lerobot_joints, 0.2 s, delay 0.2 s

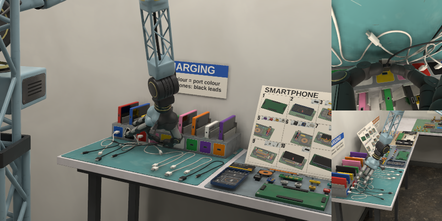R joints 41 59 8 102 -75 -15 -35, 738 -353 33, 53 5 -85, 23 95 20, 12, tips 0 -19 158, 30 126 156, 0 17 161, -30 127 155. Torso joints 644. Camera -938 -542 495, 97 10 -20, 12 -99 5
{"j1.pos": 41.2, "j2.pos": 58.8, "j3.pos": 8.4, "j4.pos": 101.7, "j5.pos": -74.6, "j6.pos": -14.7, "j7.pos": -34.6, "grip.pos": 8, "thumb_x.pos": 0.0, "thumb_y.pos": -18.9, "thumb_z.pos": 158.5, "index_x.pos": 30.3, "index_y.pos": 125.8, "index_z.pos": 156.0, "middle_x.pos": 0.0, "middle_y.pos": 16.6, "middle_z.pos": 160.9, "ring_x.pos": -30.3, "ring_y.pos": 126.5, "ring_z.pos": 155.3, "t1.pos": 644.0}

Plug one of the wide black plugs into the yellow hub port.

{"j1.pos": 40.6, "j2.pos": 53.8, "j3.pos": 7.4, "j4.pos": 109.8, "j5.pos": -66.5, "j6.pos": -13.6, "j7.pos": -34.2, "grip.pos": 0, "thumb_x.pos": 0.0, "thumb_y.pos": -15.3, "thumb_z.pos": 156.6, "index_x.pos": 30.3, "index_y.pos": 126.3, "index_z.pos": 155.7, "middle_x.pos": 0.0, "middle_y.pos": 12.5, "middle_z.pos": 158.9, "ring_x.pos": -30.3, "ring_y.pos": 125.8, "ring_z.pos": 155.5, "t1.pos": 644.0}
